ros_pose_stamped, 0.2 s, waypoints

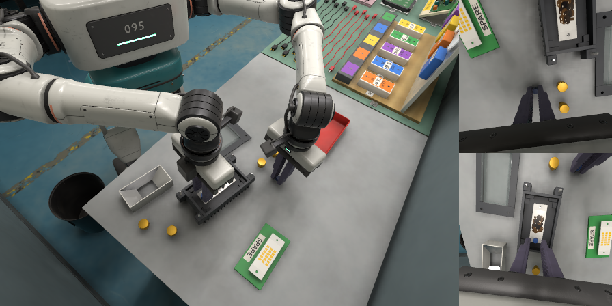R 538 -28 66, 0 0 -100, 99 16 0, 25. L 583 174 20, 0 0 -100, -99 -15 0, 12. Base. Camera 763 -142 613, -43 34 -84, 53 85 7
right_pose: {position: {x: 0.5377, y: -0.0277, z: 0.0655}, orientation: {x: 0.650, y: 0.760, z: -0.001, w: 0.001}}
right_gripper: {position: 0.0246}
left_pose: {position: {x: 0.5833, y: 0.1739, z: 0.0201}, orientation: {x: 0.760, y: -0.650, z: -0.001, w: 0.000}}
left_gripper: {position: 0.0119}
base: {forward: 0.0000, left: 0.0000, turn_left: 0.000}

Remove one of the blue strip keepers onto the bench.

right_pose: {position: {x: 0.5377, y: -0.0277, z: 0.0645}, orientation: {x: 0.650, y: 0.760, z: -0.001, w: 0.001}}
left_pose: {position: {x: 0.5833, y: 0.1739, z: 0.0131}, orientation: {x: 0.760, y: -0.650, z: -0.001, w: 0.000}}
left_gripper: {position: 0.0249}
base: {forward: 0.0001, left: 0.0000, turn_left: 0.000}
